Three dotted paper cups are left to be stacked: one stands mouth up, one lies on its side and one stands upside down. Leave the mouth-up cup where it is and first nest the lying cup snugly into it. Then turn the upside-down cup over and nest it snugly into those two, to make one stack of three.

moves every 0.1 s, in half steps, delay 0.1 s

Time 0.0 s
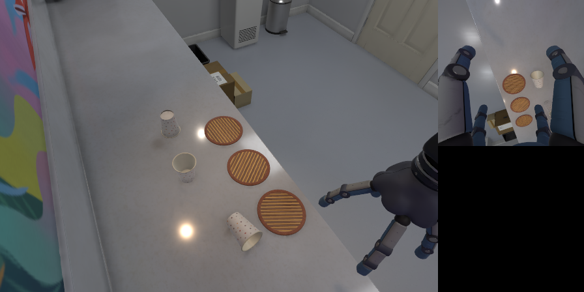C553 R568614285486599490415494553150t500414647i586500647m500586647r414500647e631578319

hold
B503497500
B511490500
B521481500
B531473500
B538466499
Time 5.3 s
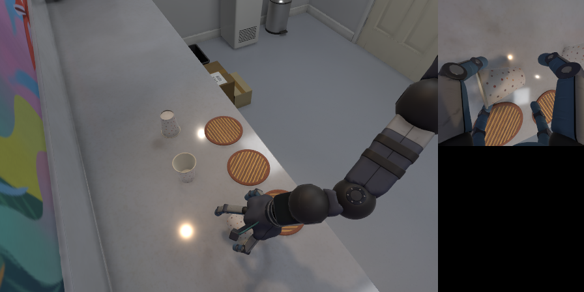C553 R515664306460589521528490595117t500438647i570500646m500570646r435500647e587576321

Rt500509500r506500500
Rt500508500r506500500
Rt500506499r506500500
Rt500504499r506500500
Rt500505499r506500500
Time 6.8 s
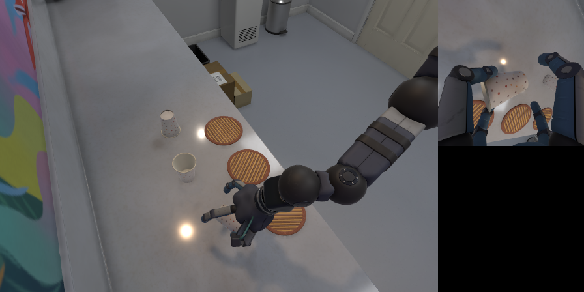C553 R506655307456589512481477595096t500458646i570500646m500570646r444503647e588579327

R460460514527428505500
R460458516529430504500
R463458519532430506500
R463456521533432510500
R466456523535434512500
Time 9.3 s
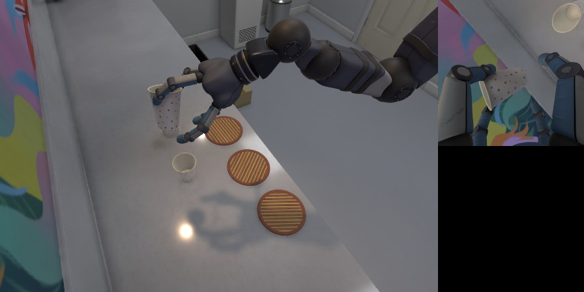C553 R479596342418556494521520404100t500455647i570500646m500570646r447502647e591588353

R502484510516492501500t500502499
R505480513522490500500
R505476513524486499500
R505474513524484499500
R505476515524486499500
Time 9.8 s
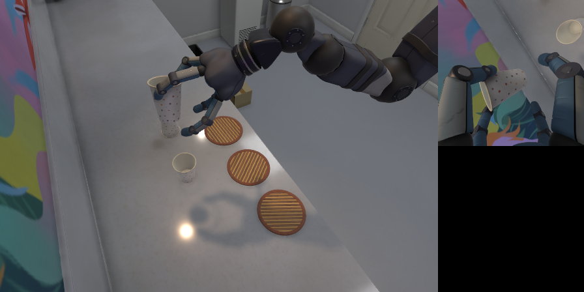C553 R480591345418557496529535411098t500456646i570500646m500570646r447502647e590587352

R507478513522486498500
R504480509518486499500
R502486508514490499500
R503492506508494500500
hold
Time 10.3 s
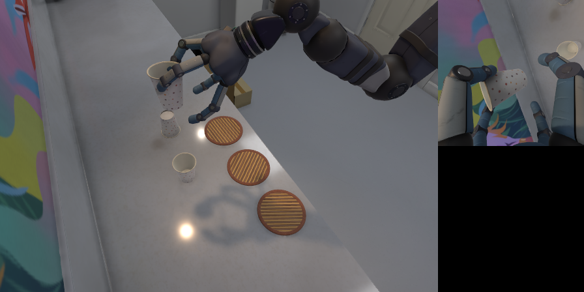C553 R481586348419559497540550423098t500456646i570500646m500570646r447502647e587585352

R500502502502500500500t500497501
Rt500494501
Rt500493501
Rt500496500
Rt500500499r503499500
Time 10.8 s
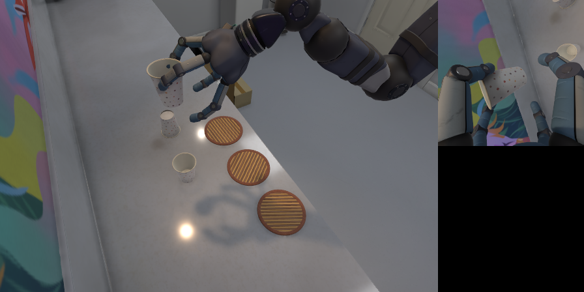C553 R481585348419559497541552425104t500450647i570500646m500570646r449501647e587585352

R500506500t500503499e500506498
R500516500t500506499r503500500e500516498
R500526500t500509499r504499500e500528500
R500536500e500536502
R500546500t500508499e505542503
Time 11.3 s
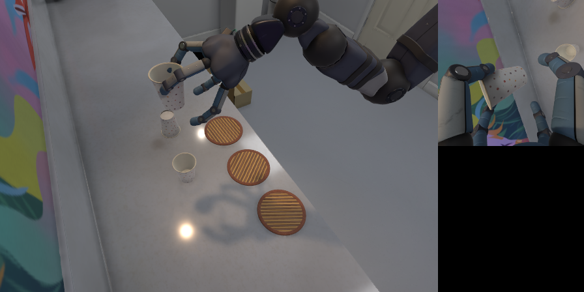C553 R481589348419559497541552425102t500453646i570500646m500570646r450502647e587589352

R500550500e507544505
R500546500e505542505
R500538500e500538502
R500536500e498538500
R500538500e498540500
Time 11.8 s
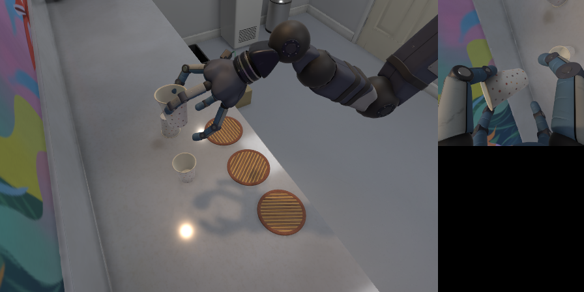C553 R481601348419559497541552425098t500457646i570500646m500570646r449503648e588600352

R500540500e500542500
R500538500e498540500
R500538500e500540500
R498538500e498538500
R500540502e500540502
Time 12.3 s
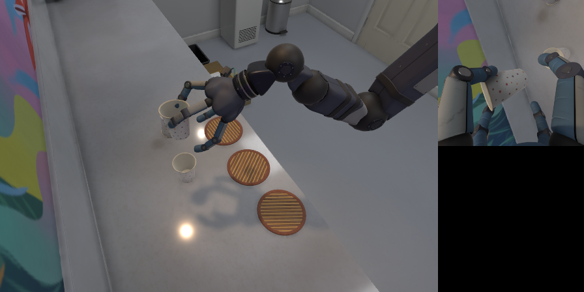C553 R481612348419559497541552425097t500457646i570500646m500570646r449503648e588611352

R500542500e500540502
R500540500e500540500
R500538500e498540498
R500540500e500542500
R500542500e500542500
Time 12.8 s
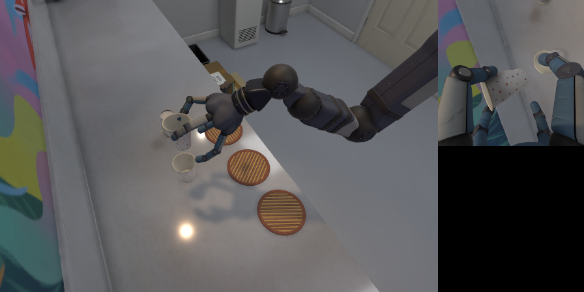C553 R481624349419559497541552425097t500458646i570500646m500570646r449503648e588622352

R500540500e500540500
R500538500e498538498
R500540500e500540500
R500538500e498540500
R500530500e493536497
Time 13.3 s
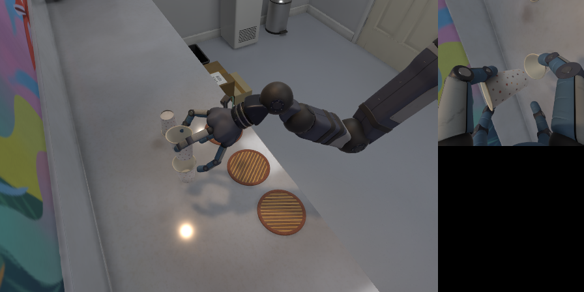C553 R481635348419559497541552425097t500458646i570500646m500570646r449502648e588634352

R500520500e491528496
R500512500e495514497
hold
hold
R495504507505498503500
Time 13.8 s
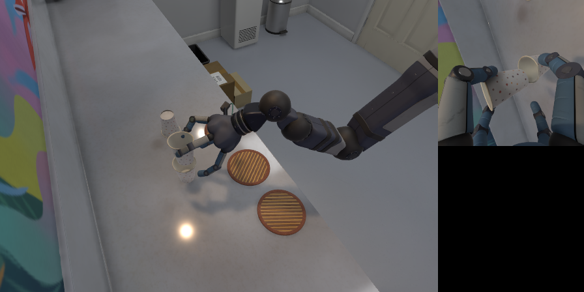C553 R481640349419558497541552425097t500458646i570500646m500570646r449502648e586640351

R490510512509496506500
R492530510507496507500
R496548503505494505500
R500558500
R500558498
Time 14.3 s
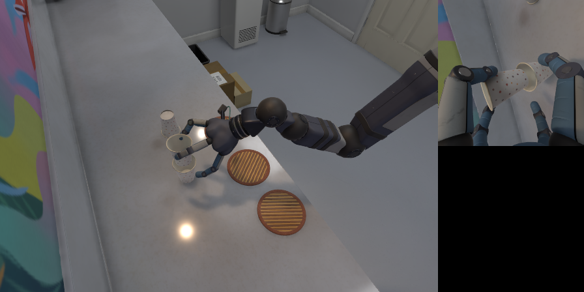C553 R479646350417555497541558429097t500458646i570500646m500570646r450502648e591642355

R500552498
R502542500
R502530500
R500520500
R500514502
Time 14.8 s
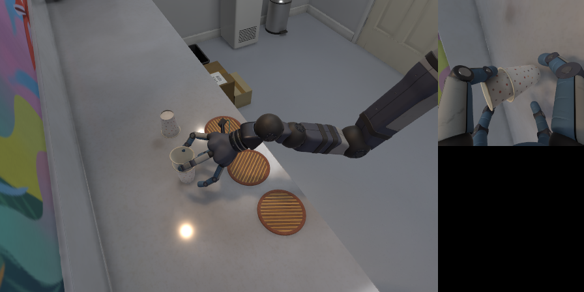C553 R480658350417555497541558430097t500458646i570500646m500570646r450502648e596644356

R500508500
hold
hold
hold
Rt500492501r494500500
hold
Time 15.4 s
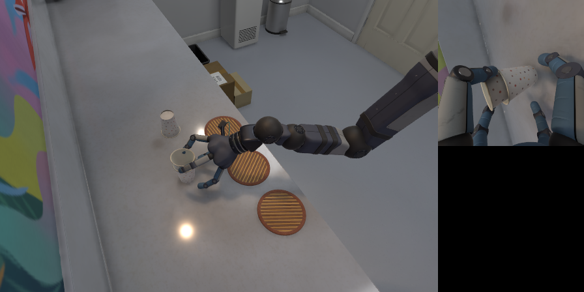C553 R480660350417555497541558430097t500458646i570500646m500570646r450502648e596644356

Rt500492501r494500500
Rt500491500r494499500
Rt500491500r494499500
Rt500491500r494498500
Rt500491500r494499500
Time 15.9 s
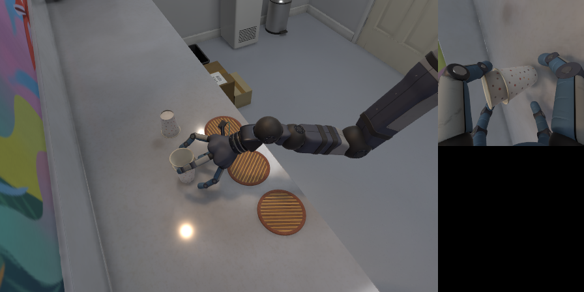C553 R480660350417555497541558430110t500445647i570500646m500570646r441502648e596644356

Rt500492499r494499499
Rt500493499r494499499
Rt500495500r494499499
Rr495500499
Rr496500500
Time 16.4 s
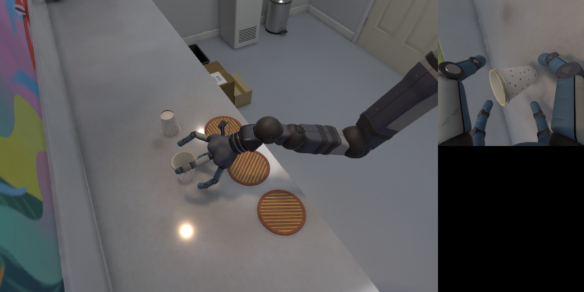C553 R480660350417555497541558430121t500433646i570500646m500570646r433500647e596644356

R502498502t500498500r497500500
R513488502500500502500t500497500
R525476505499502504500r499500500
R534464518498508513500t500498500r499500500
R535456534498514521500
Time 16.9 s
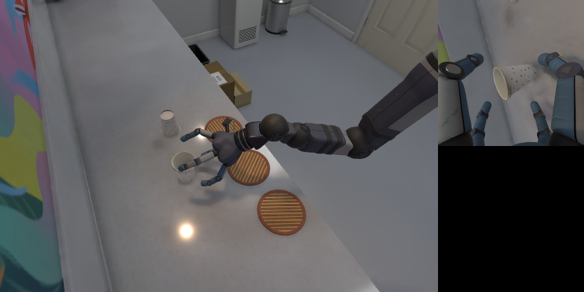C553 R483656351415553498538559429125t500429647i570500646m500570646r428500647e599645356

R529460545499518525500t500499500
R519470553501522526500
R508482562503522526500
R499492565505524526500
R488502572507524525500
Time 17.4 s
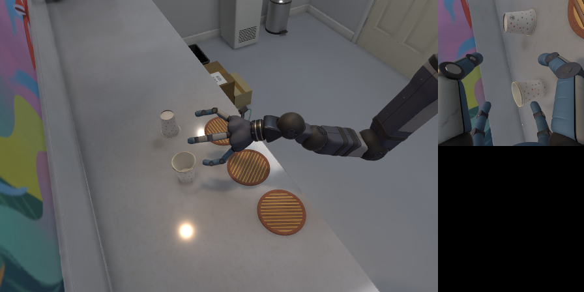C553 R489647366406532515510565425127t500428647i570500646m500570646r428500647e610649357

R479510571509522525500
R472522575511520524500
R467534572510518522500
R464538556507514517500
R466536537504508509500
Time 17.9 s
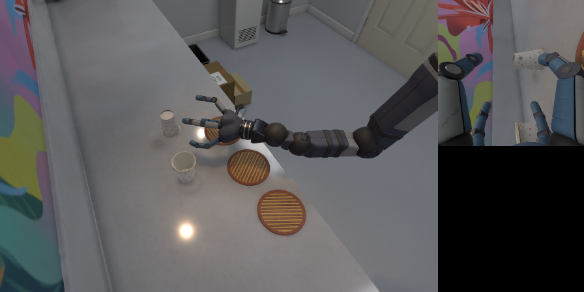C553 R482653387406509534481570432127t500428647i570500646m500570646r428500647e607648358

R478526521
R487518509500500502500
R494510503
hold
R500500500
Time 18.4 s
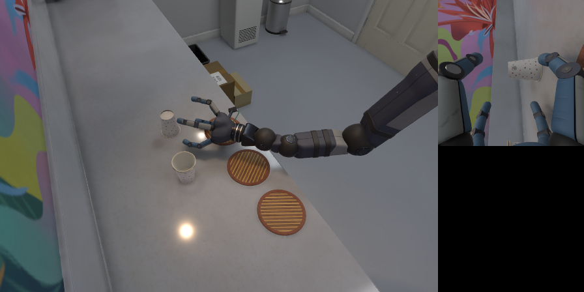C553 R477658391407505536477570433127t500428647i570500646m500570646r428500647e601646359

hold
hold
R482502503500502498500
R465504507
R448506514
R443512521
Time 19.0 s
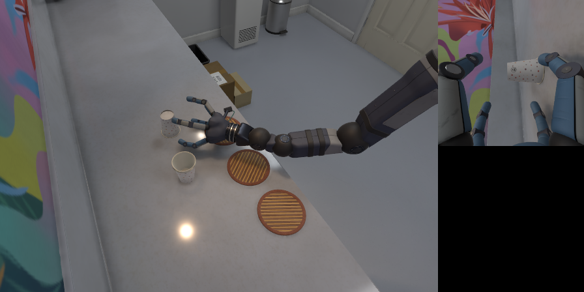C553 R472658392407505537477571433127t500428647i570500646m500570646r428500647e596645360

R445510521
R453508519
R466508515
R477504509
R487502505
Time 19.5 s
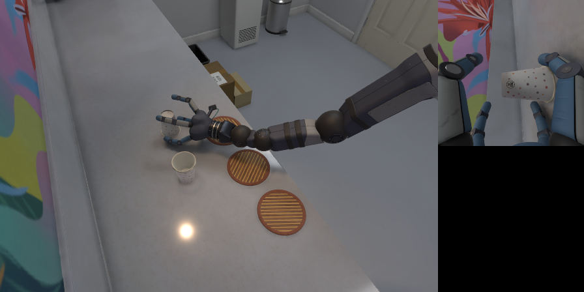C553 R459661397407505537477571433127t500428647i570500646m500570646r428500647e580636363

R493502503
hold
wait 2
Ri494500501m500494501
hold
Ri494500501m500494501
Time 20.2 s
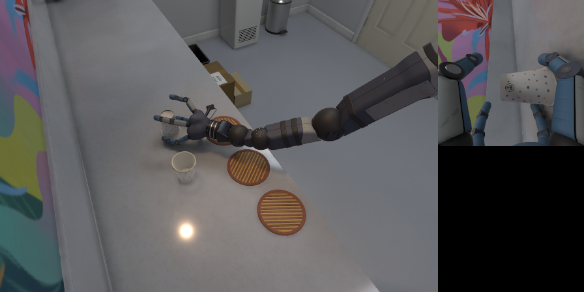C553 R458661397407506537477571433126t500428647i570500647m500570647r428500647e577634363

Ri494500501m500494501
Ri494500501m500494501
Ri494500500m500494500
Ri494500500m500494500
Ri494500500m500494500
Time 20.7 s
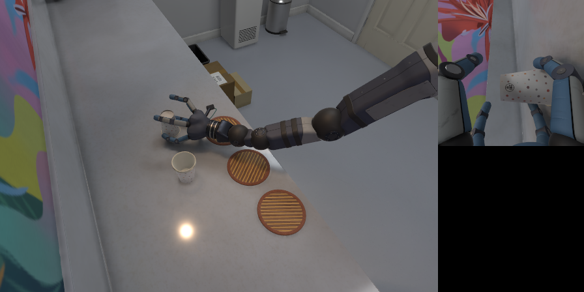C553 R458661397407506537477571433116t500428647i559500648m500559648r428500647e577634363

Rt500499500i494500500m500494500
Ri494500500m500494500
Rt500499500i494500500m500494500
Rt500499500i494500500m500494500
Rt500498500i494500500m500494500
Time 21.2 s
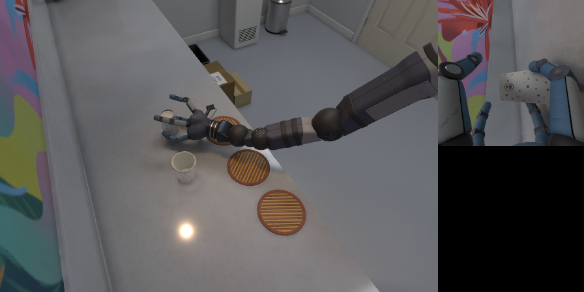C553 R458661397407506537477571433109t500427647i552500648m500552648r428500647e577634363

hold
Ri496502500m502496500
Rt500499500i497502500m502497500
hold
R500498500
R504484497493500503500
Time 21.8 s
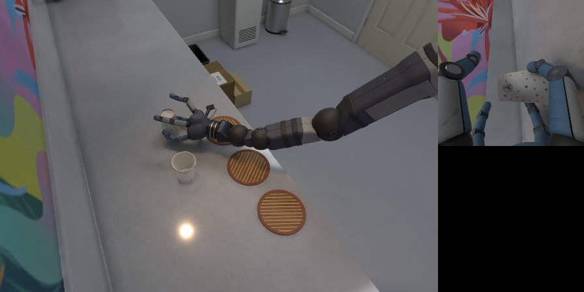C553 R458661397407506537477571433109t500424647i549499648m499549648r428500647e577634363

R509470492483500507500
R521464482464498513500
R533464473445496521500
R545468469436494525500
R548468466434494525500
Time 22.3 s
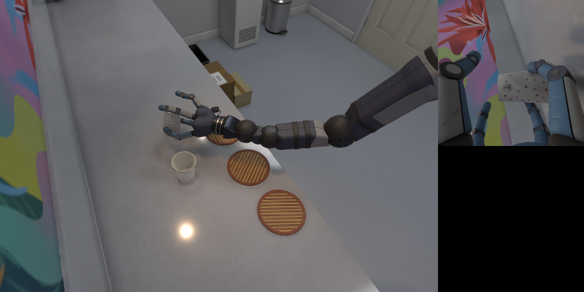C553 R464653393406506533472541413109t500424647i549499648m499549648r428500647e586640362

R550468464433494523500
R550468462431494522500
R548470464431494522500
R546474465431494522500
R542478463430492520500
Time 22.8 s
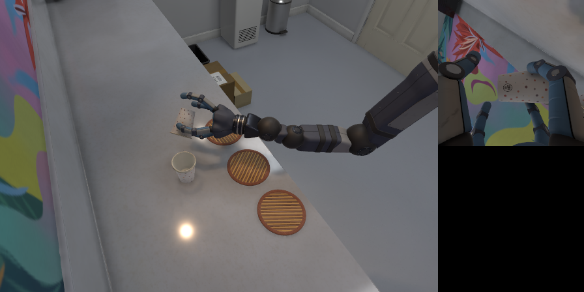C553 R477645383403504525475474407109t500424647i549499648m499549648r428500647e603647360

R539482462430492518500
R534486463430492516500
R530488464429492514500
R526492464429492514500
R523496463429492514500
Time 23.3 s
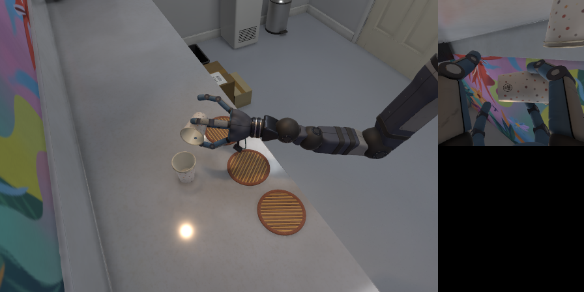C553 R487640372401503515489418444109t500424647i549499648m499549648r428500647e614649359

R519500464429492512500
R515504464428490508500
R511506463428490508500
R509510462430490506500
R507514462429490504500
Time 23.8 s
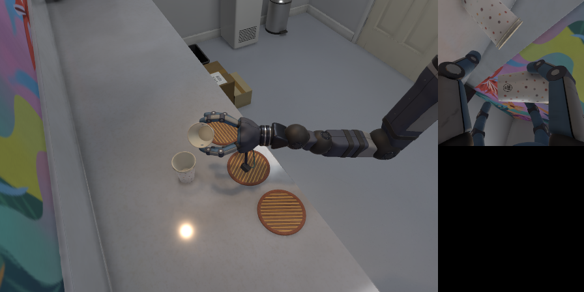C553 R492641361400501506500400509109t500424647i549499648m499549648r428500647e620650358

R505516464429490504500
R503518465435490502500
R502518469443492501500
R500512480459494500500
R499510486475496499500
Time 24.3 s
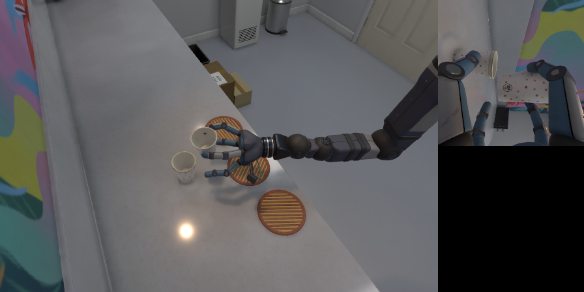C553 R493645352400499497499423563109t500424647i549499648m499549648r428500647e622650358

R501504494486498501500
R501502496
R500502500498500498500
hold
hold
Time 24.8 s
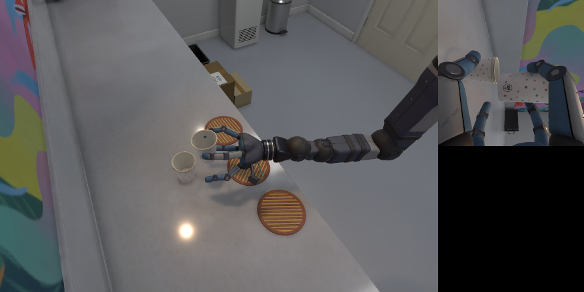C553 R493646350400499496498429571109t500424647i549499648m499549648r428500647e622650358

hold
R484498499502500500500
R467496498
R451496497502500500500
R444500497504500499500
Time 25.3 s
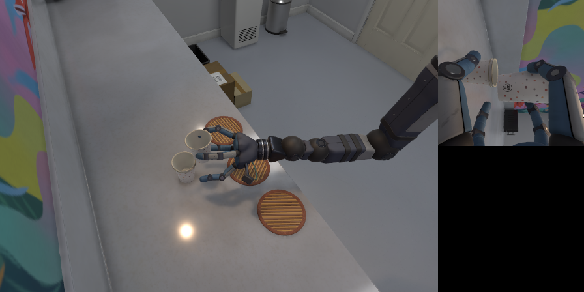C553 R488646350400499496498429570109t500424647i549499648m499549648r428500647e618650358

R440502497
R444510497
R465530499
R485548499
R498550500
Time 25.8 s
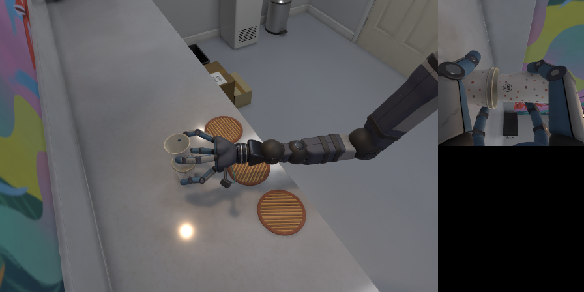C553 R475650349400500496498428569109t500424647i549499648m499549648r428500647e604647357

R500540500
R502530500
R502522500
R500512500
R500506500
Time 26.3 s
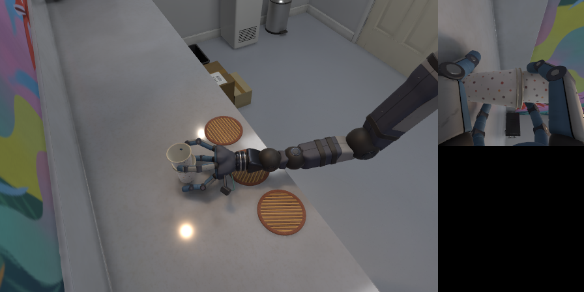C553 R475660349400500496497428569109t500424647i549499648m499549648r428500647e603647356

hold
hold
hold
Ri506500500m500506500
hold
Ri506500500m500506500
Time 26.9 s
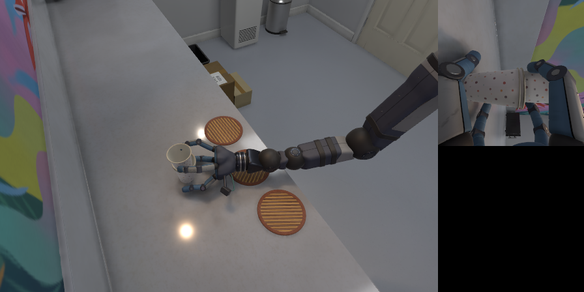C553 R475660349400500496497428569111t500424647i551499648m499551648r428500647e603647356

Ri506500500m500506500
Ri506501500m500506500
Ri506501500m501506500
Ri506501500m501506500
Ri506500500m501506500
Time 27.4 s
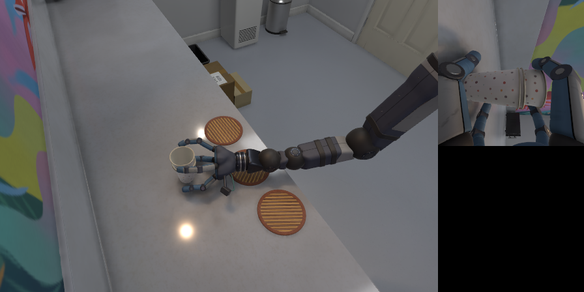C553 R475660349400500496497428569119t500424647i559500648m500559648r428500647e603647356

Rt500501500i506500499m500506499
Ri506500499m500506499
Rt500501500i506500499m500506499
Rt500501500i506500499m500506499
R502500500t500501500i505500499m500505499
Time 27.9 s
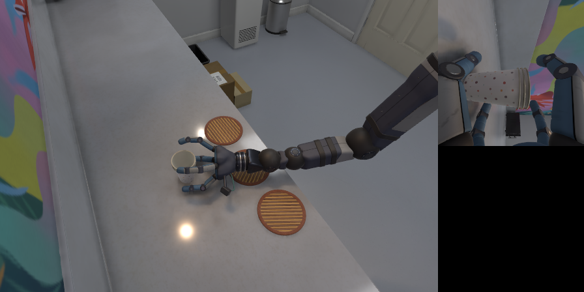C553 R475660349400500496497428569127t500425647i568500647m500568647r428500647e603647356

R516496501t500501500
R535492501t500501500
R554480506504504497500t500501500
R561466509509508494500
R545458514514514489500
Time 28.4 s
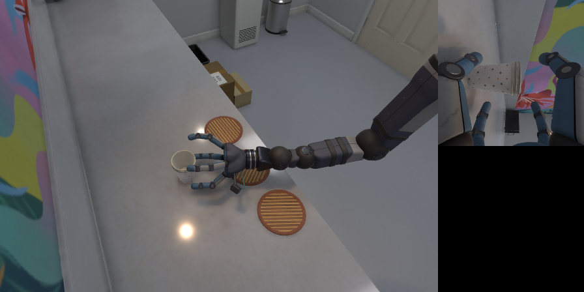C553 R484657350400502498497426567129t500427647i572500647m500572647r428500647e611649357

R523456516515518483500
R511458512512518477500
R510464510505514475500
R511470506499508472500
R513472502494502469500
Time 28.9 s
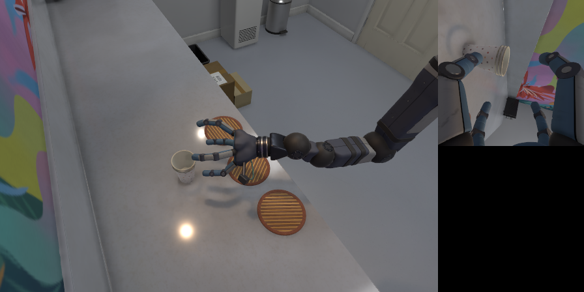C553 R490646354403521512491421561129t500427647i572500647m500572647r428500647e615650355

R513472493490496469500
R512472489486492472500
R514472489485490476500
R514472489488488482500
R511478492491488487500
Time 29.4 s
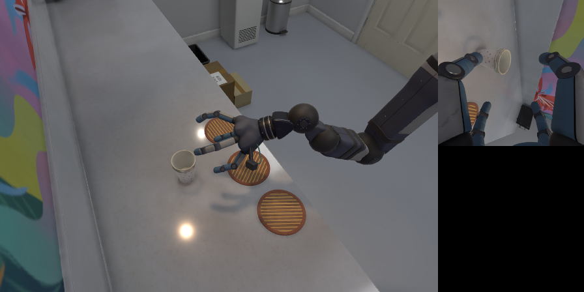C553 R494639352411545502468433567129t500427647i572500647m500572647r428500647e604647352

R507486495494492491500
R506494497
R502498498
hold
hold
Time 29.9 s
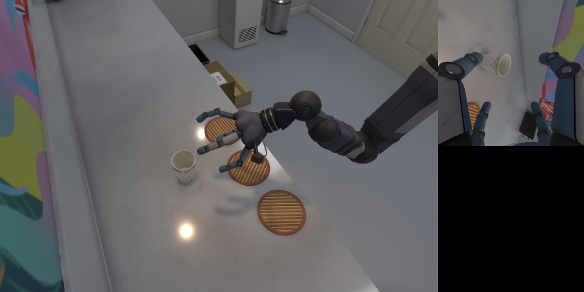C553 R496636350413550496461438568129t500427647i572500647m500572647r428500647e600646352

hold
hold
hold
hold
hold
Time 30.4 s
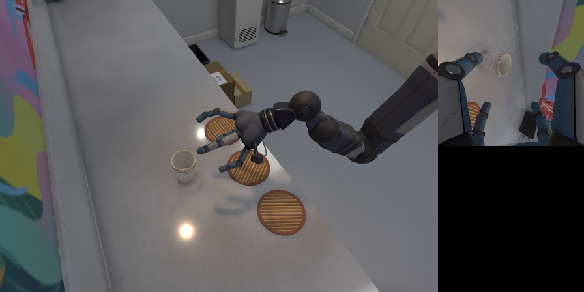C553 R496636350413550496461438568129t500427647i572500647m500572647r428500647e600646352

hold
hold
hold
hold
hold
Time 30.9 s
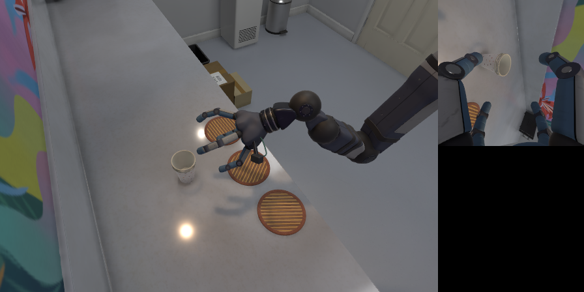C553 R496636350413550496461438568129t500427647i572500647m500572647r428500647e600646352

done
